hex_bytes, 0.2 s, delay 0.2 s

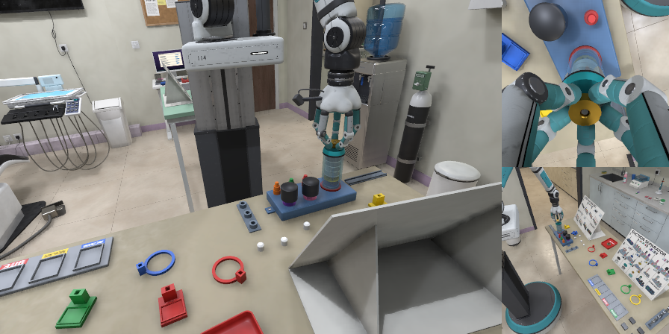R 202 289 636, 0 100 0, 82 0 58, 24, tips 0 -20 145, 19 -7 145, 12 16 145, -11 17 146, -20 -6 146. Base. Camera 1319, -3 48 88, 100 7 0

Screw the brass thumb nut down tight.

800800800801806D0BF10800800800800800800800800800800800800800800800800800800
